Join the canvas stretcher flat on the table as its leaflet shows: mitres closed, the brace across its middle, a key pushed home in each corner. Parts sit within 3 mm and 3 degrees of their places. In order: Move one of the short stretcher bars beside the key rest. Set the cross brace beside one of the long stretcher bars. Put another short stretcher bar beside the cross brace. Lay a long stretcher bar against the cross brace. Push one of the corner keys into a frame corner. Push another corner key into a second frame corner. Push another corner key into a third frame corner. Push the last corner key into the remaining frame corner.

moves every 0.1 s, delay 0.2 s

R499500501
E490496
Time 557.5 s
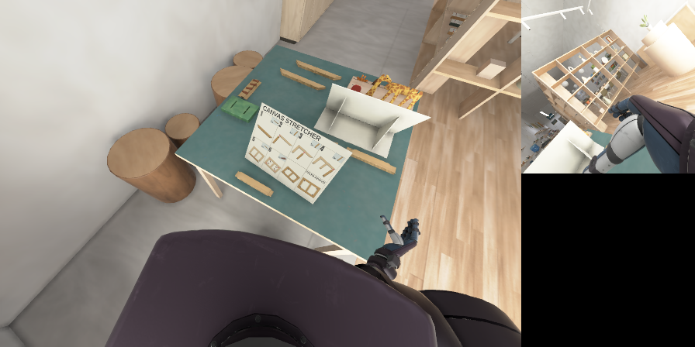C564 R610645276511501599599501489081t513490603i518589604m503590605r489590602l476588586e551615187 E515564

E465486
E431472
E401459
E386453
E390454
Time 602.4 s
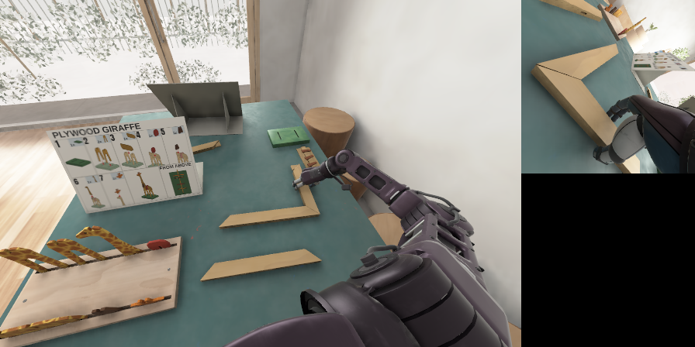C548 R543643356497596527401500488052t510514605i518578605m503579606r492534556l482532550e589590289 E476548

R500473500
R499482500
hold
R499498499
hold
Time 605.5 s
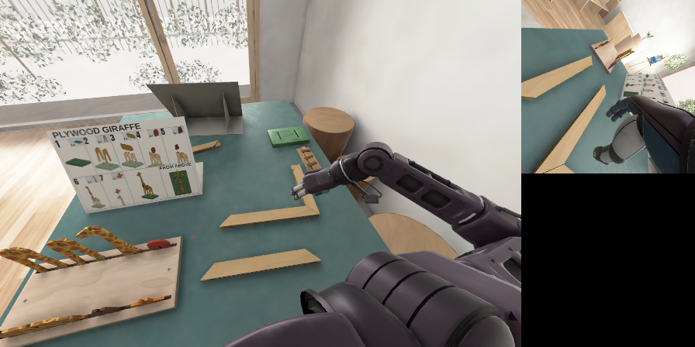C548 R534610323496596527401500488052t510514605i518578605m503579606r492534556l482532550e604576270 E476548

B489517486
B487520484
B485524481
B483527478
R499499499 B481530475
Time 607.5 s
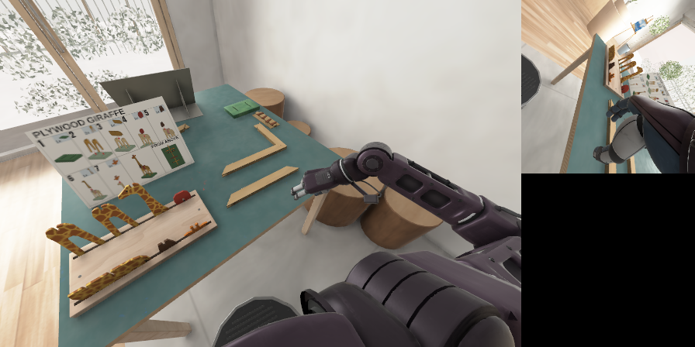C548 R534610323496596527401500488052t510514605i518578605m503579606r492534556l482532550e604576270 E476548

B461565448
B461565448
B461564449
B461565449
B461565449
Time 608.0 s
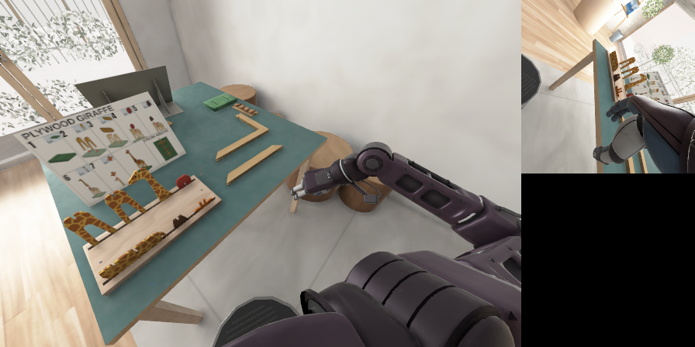C548 R534610323496596527401500488052t510514605i518578605m503579606r492534556l482532550e604576271 E476548

B461564449
B462564449
B462564449
B462562450
B462562450
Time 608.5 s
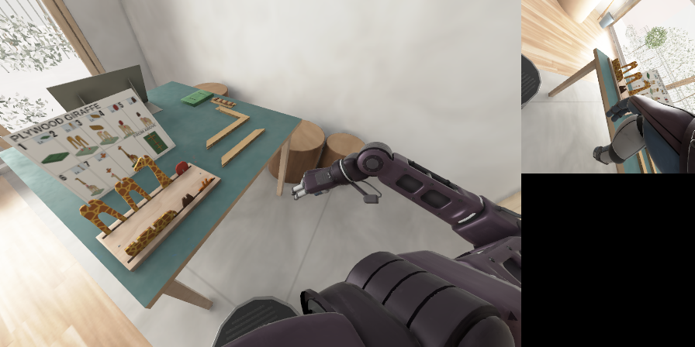C548 R534610323496596527401499488052t510514605i518578605m503579606r492534556l482532550e604576270 E476548

B463561451
B465559453
B465558454
B466556456
B467553458
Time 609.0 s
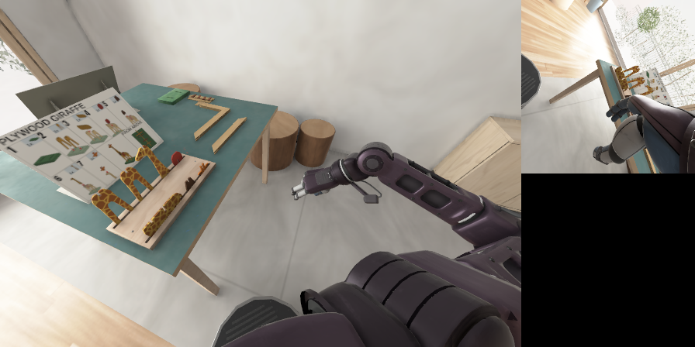C548 R534610323496596527401500488052t510514605i518578605m503579606r492534556l482532550e604576271 E476548

B468551459
B469549460
B471547462
B473545464
B474542467
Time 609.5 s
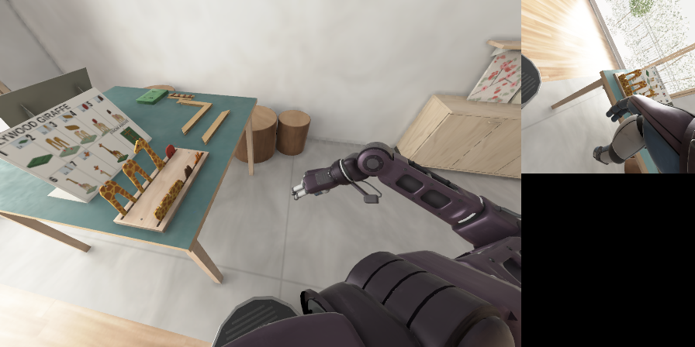C548 R534610323496596527401500488052t510514605i518578605m503579606r492534556l482532550e604576270 E476548

B475539469
B477536471
B480532473
B482529476
B483526479
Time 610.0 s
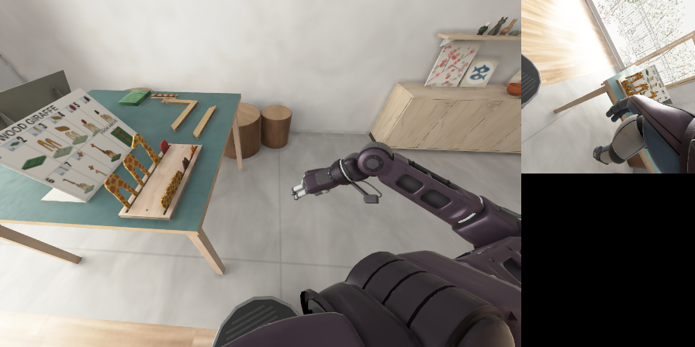C548 R534610323496596527401500488052t510514605i518578605m503579606r492534556l482532550e604576271 E476548

B485523482
B487520484
B490516487
B492512490
B494509492
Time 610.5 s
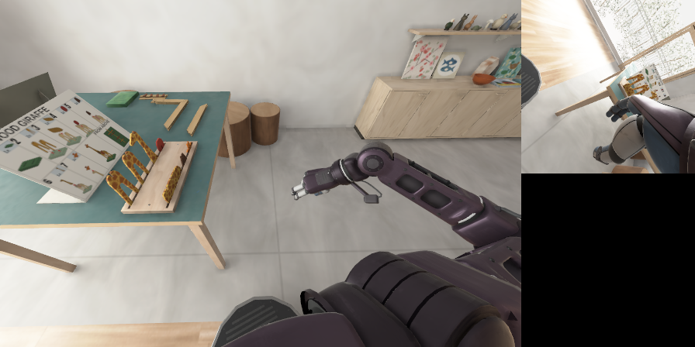C548 R534610323496596527401500488052t510514605i518578605m503579606r492534556l482532550e604576271 E476548

B496506495
hold
hold
hold
hold
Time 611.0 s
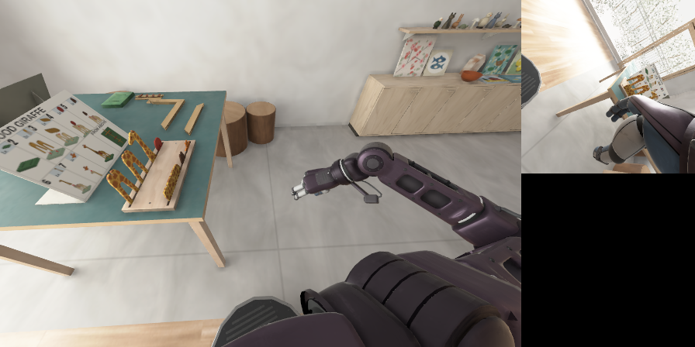C548 R534610323496596527401500488052t510514605i518578605m503579606r492534556l482532550e604576271 E476548

hold
hold
B501502500
B502504500
B502508500
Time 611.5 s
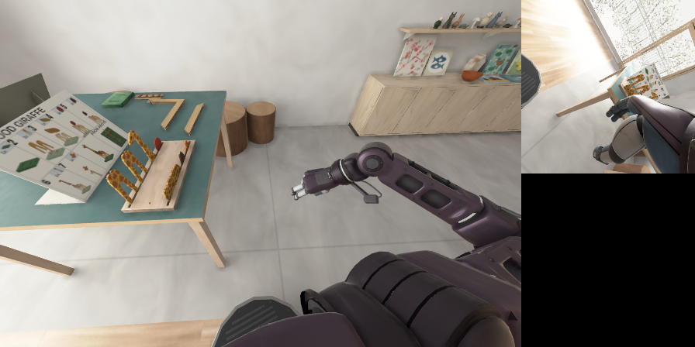C548 R534610323496596527401500488052t510514605i518578605m503579606r492534556l482532550e604576270 E476548

B503511500
B505514500
B507517500
B507521500
B508524499
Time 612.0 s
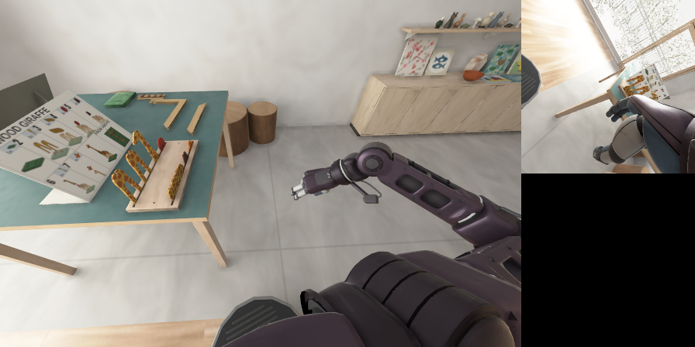C548 R534610323496596527401500488052t510514605i518578605m503579606r492534556l482532550e604576271 E476548

B509527499
B511529500
B512532500
B513535500
B513538500
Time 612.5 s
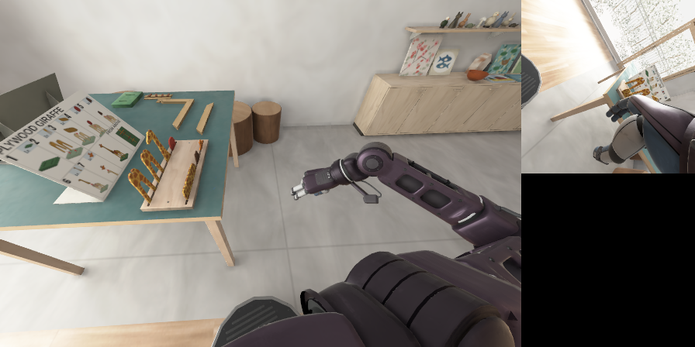C548 R534610323496596527401500488052t510514605i518578605m503579606r492534556l482532550e604576271 E476548

B514541499
B515544499
B517546500
B517548500
B518550499
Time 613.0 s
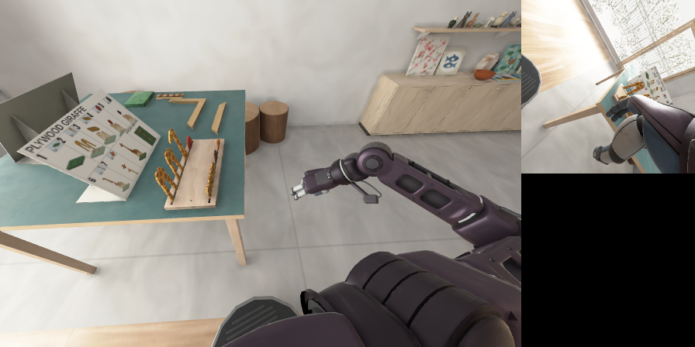C548 R534610323496596527401500488052t510514605i518578605m503579606r492534556l482532550e604576270 E476548

B519553499
B519555500
B520558500
B521559499
B522561499
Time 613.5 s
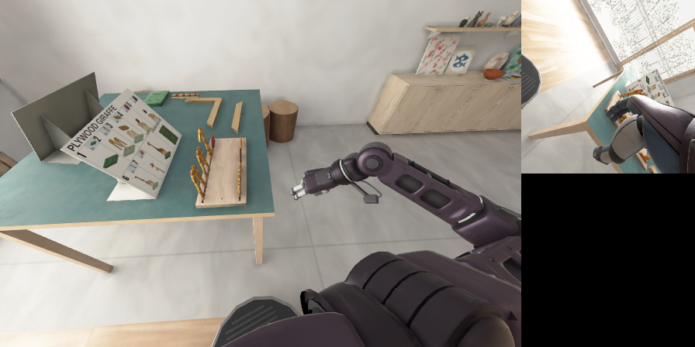C548 R534610323496596527401499488052t510514605i518578605m503579606r492534556l482532550e604576270 E476548

B522563499
B523564499
B523565500
B524567500
B524568499
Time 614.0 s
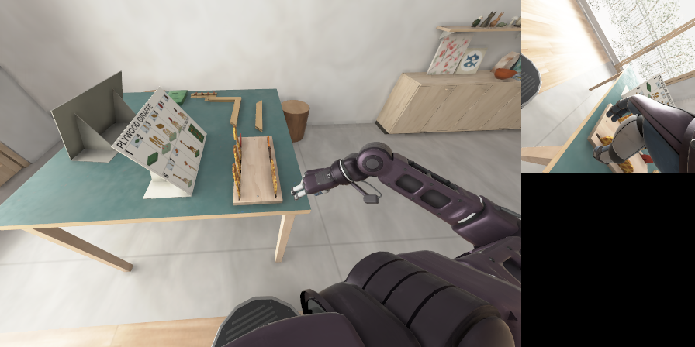C548 R534610323496596527401500488052t510514605i518578605m503579606r492534556l482532550e604576270 E476548

B524569499
B524570499
B525571499
B526571499
B526572500
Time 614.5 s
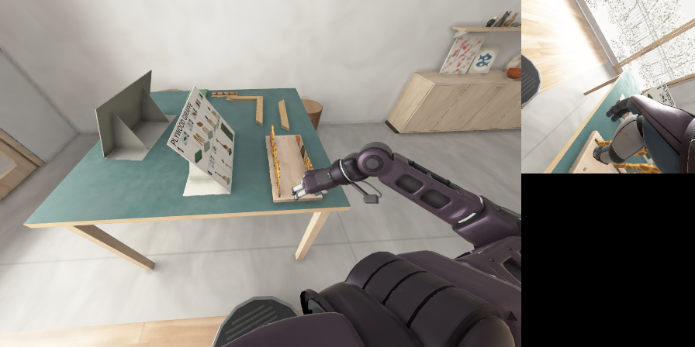C548 R534610323496596527401500488052t510514605i518578605m503579606r492534556l482532550e604576270 E476548

B525572500
B525572499
B526572499
B526573499
B526572499
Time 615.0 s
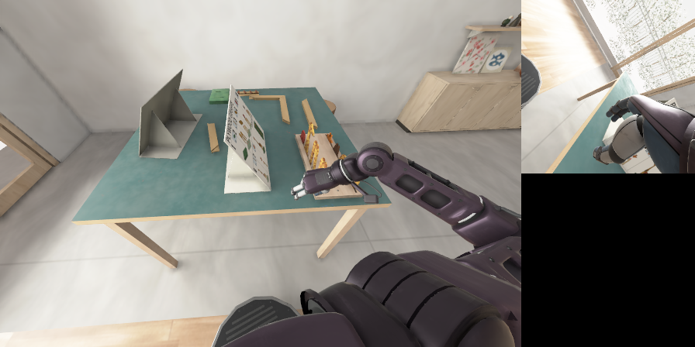C548 R534610323496596527401500488052t510514605i518578605m503579606r492534556l482532550e604576270 E476548

B525571499
B525571500
B525570500
B525570499
B524568499
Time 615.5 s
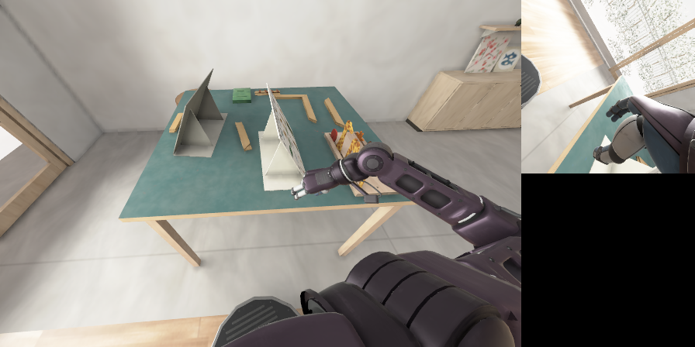C548 R534610323496596527401500488052t510514605i518578605m503579606r492534556l482532550e604576270 E476548

B524568499
B523565499
B522564499
B522564500
B522563500
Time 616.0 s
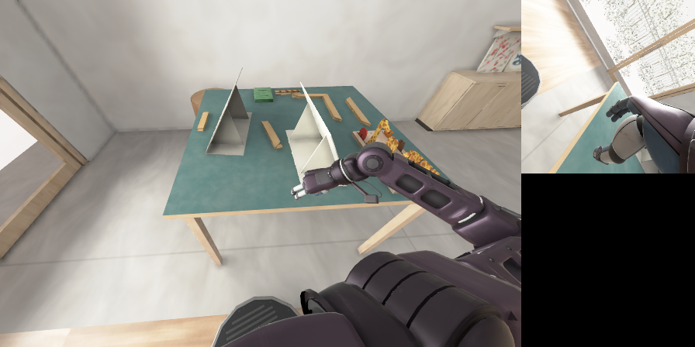C548 R534610323496596527401500488052t510514605i518578605m503579606r492534556l482532550e605576270 E476548

B522560499
B521558499
B520556500
B519555500
B518552499
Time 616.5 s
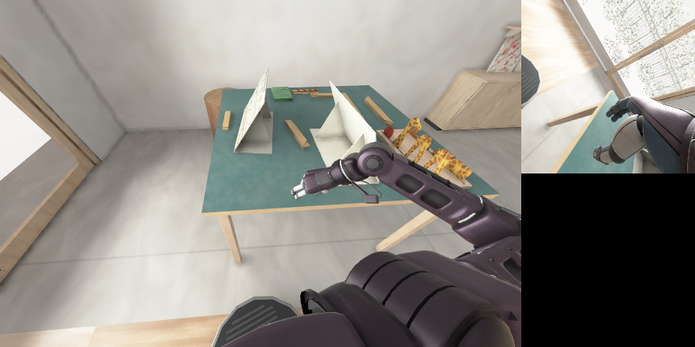C548 R534610323496596527401500488052t510514605i518578605m503579606r492534556l482532550e605576270 E476548

B517549499
B517547500
B516545500
B515542499
B514539499
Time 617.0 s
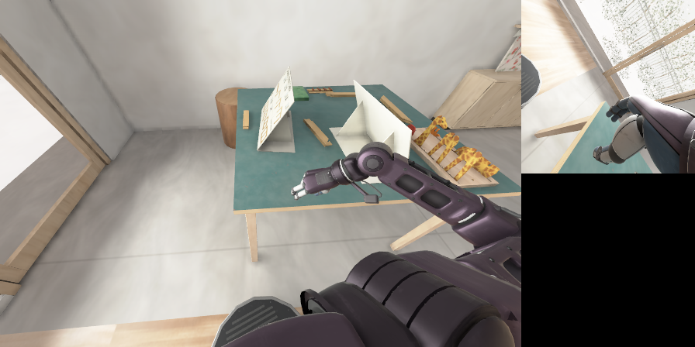C548 R534610323496596527401500488052t510514605i518578605m503579606r492534556l482532550e604576270 E476548

B513536500
B512534500
B511531500
B510528500
B508524500
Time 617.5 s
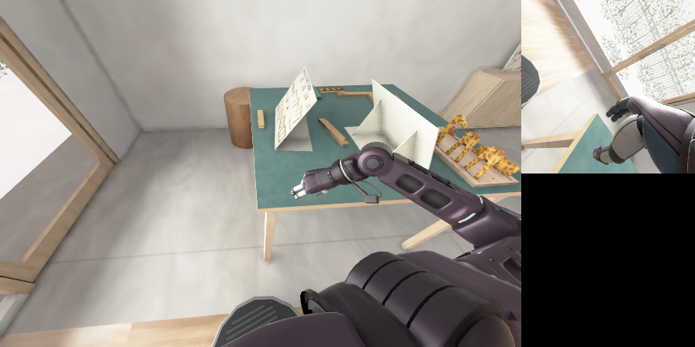C548 R534610323496596527401500488052t510514605i518578605m503579606r492534556l482532550e604576270 E476548

B507522499
B507519499
B506515500
B504512500
B503509500
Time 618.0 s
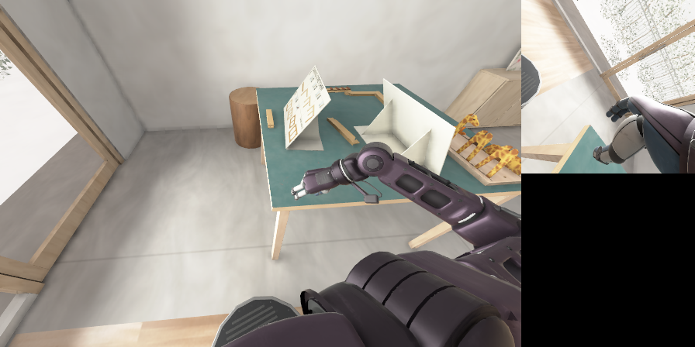C548 R534610323496596527401500488052t510514605i518578605m503579606r492534556l482532550e604576270 E476548

B502506500
hold
hold
hold
B501501499
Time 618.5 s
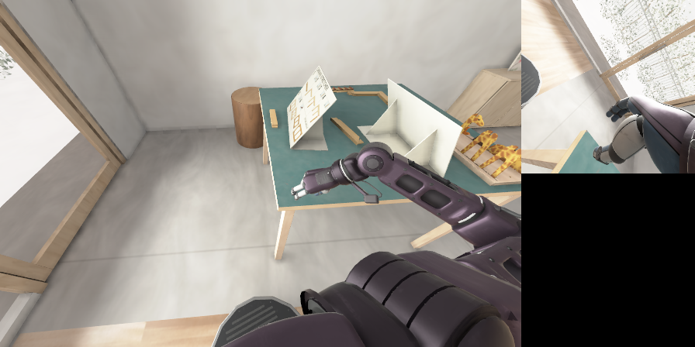C548 R534610323496596527401500488052t510514605i518578605m503579606r492534556l482532550e604576270 E476548

B504502496
B508505492
B514508487
B519512482
B524515476
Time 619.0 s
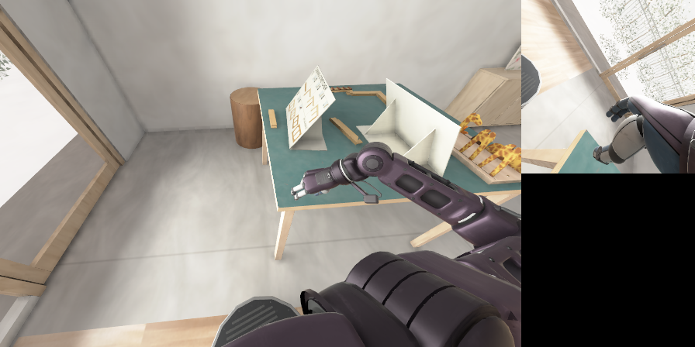C548 R534610323496596527401500488052t510514605i518578605m503579606r492534556l482532550e604576271 E476548

B529517471
B534519468
B539522464
B542524460
B547526455
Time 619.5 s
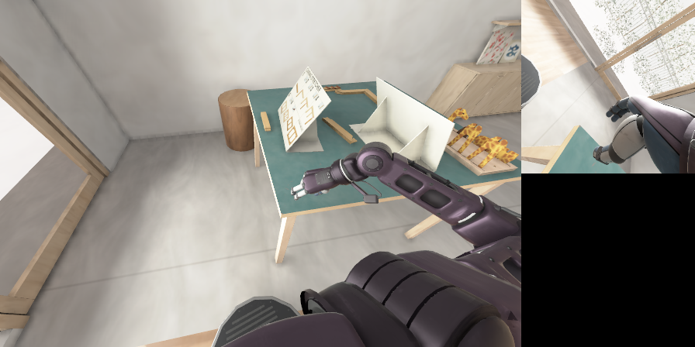C548 R534610323496596528401500488052t510514605i518578605m503579606r492534556l482532550e604576271 E476548

B550528452
B553530449
B556531447
B559532444
B560533442
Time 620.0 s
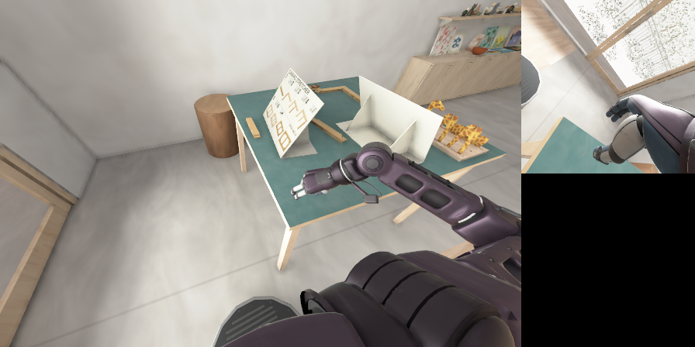C548 R534610323496596527401500488052t510514605i518578605m503579606r492534556l482532550e604576270 E476548

B562534441
B564535439
B565536438
B565535439
B564535439
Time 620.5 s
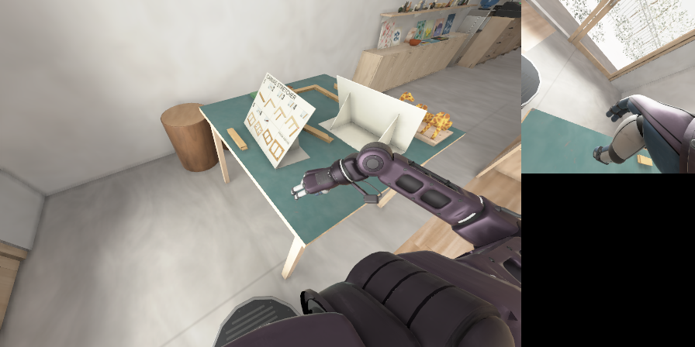C548 R534610323496596528401500488052t510514605i518578605m503579606r492534556l482532550e604576271 E476548

B565535438
B564535439
B562534441
B559533444
B557531446
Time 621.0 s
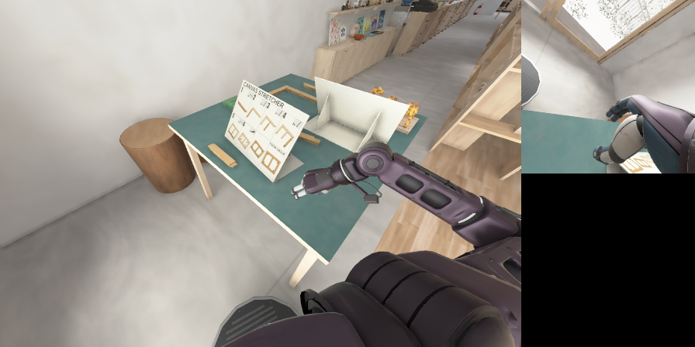C548 R534610323496596527401500488052t510514605i518578605m503579606r492534556l482532550e604576270 E476548

B555530448
B551528451
B548527454
B544525458
B540523462
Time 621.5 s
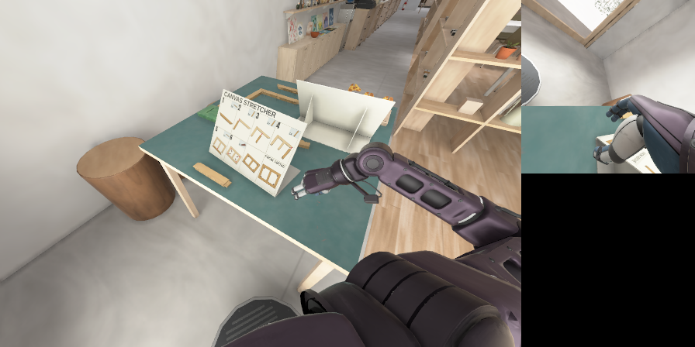C548 R534610323496596527401500488052t510514605i518578605m503579606r492534556l482532550e605576270 E476548

B536521465
B532519469
B526516474
B522513479
B516510484
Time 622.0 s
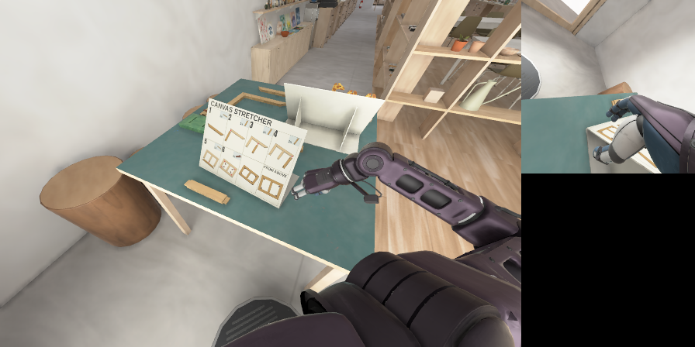C548 R534610323496596527401500488052t510514605i518578605m503579606r492534556l482532550e605576270 E476548

B511507489
B506503494
hold
hold
hold
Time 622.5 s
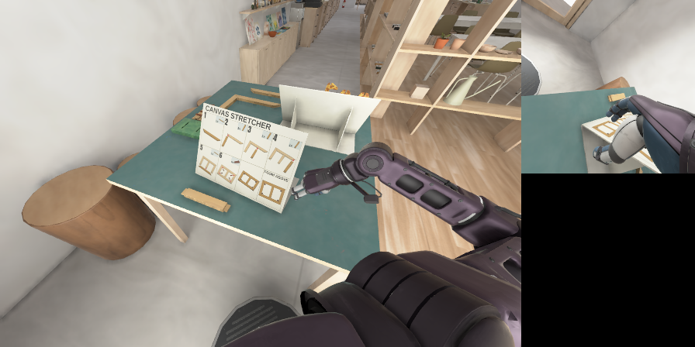C548 R534610323496596527401500488052t510514605i518578605m503579606r492534556l482532550e605576270 E476548

hold
hold
hold
hold
hold
